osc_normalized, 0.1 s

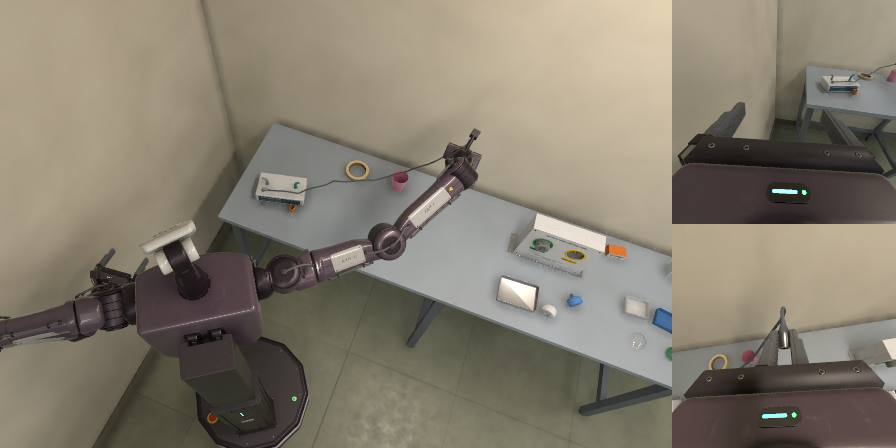R 410 -896 471, 61 -49 -62, -63 -78 0, 15. L 357 266 252, 86 -45 -26, -47 -88 -1, 110. Base. Camera -440 -202 1735, 46 -14 -88, -23 -97 4

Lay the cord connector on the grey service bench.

[-0.106, -0.031, -0.054, 0.004, 0.015, 0.009, 1.00, 0.000, 0.000, 0.000, 0.000, 0.000, 0.000, -1.00, 0.000, 0.000, 0.000]
